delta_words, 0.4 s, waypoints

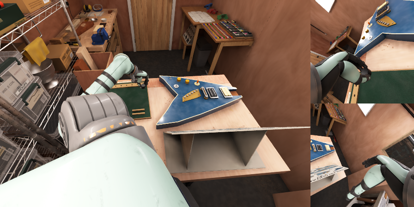R 284 31 125, 0 100 0, 87 0 50, 81, tips 13 -10 103, 18 89 104, 3 90 105. L -70 501 575, 0 100 -1, -71 -1 -71, 17, tips 13 -23 105, 20 -53 106, 5 -53 105. Base. Head 60 49. Camera 605, 0 75 66, 100 0 0

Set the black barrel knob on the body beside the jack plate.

R right 1 away 1 tipaway 0t500500500 L right 119 down 3 away 94 ccw 7 close 15t502482495i498511497m500508497 B500500500 E499499
